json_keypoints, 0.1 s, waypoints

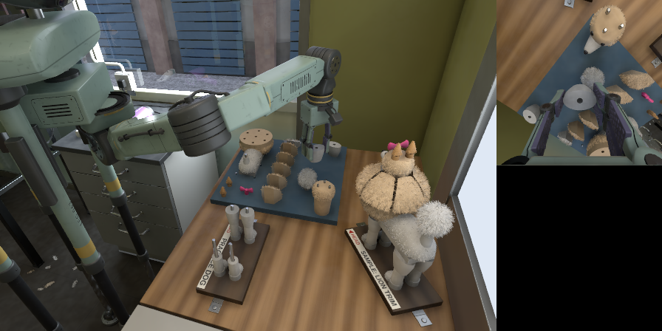R 766 -6 144, 1 0 -100, -95 -31 -1, 47. Base. Camera 538 -744 631, 3 82 -57, 99 -9 -7
{"arm": {"points": [765.4, -6.3, 264.1, 798.1, 4.3, 144.4, 734.4, -16.4, 143.9]}, "base": [0.0, 0.0, 0.000]}

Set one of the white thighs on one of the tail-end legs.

{"arm": {"points": [738.1, -39.1, 269.9, 767.9, -26.3, 150.1, 709.0, -51.4, 149.8]}, "base": [0.3, 0.0, 0.000]}
